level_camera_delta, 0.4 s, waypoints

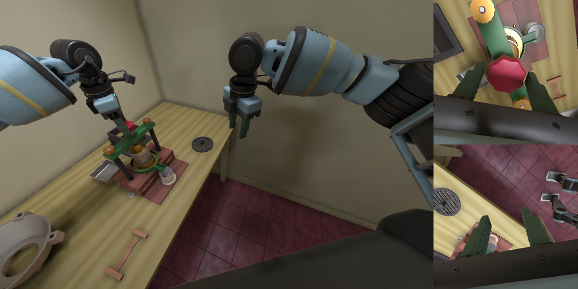R 66 289 357, 0 100 0, 49 0 -87, 46. L -309 302 387, 6 100 4, 54 1 -84, 61. Base. Head -12 45. Camera 569, 0 71 71, 100 0 0

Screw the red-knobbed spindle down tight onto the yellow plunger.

R500500500500500500500 L502500499500400500500 B500500500 E501500
